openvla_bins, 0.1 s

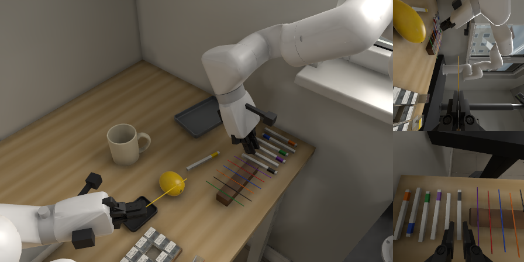R 150 36 917, 38 83 41, -59 56 -58, 14. L -129 164 680, 98 -13 16, 2 -71 -71, 1. Camera 1511, 2 -71 -70

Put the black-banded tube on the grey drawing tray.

128 133 131 128 128 128 39 128 128 128 128 128 128 0
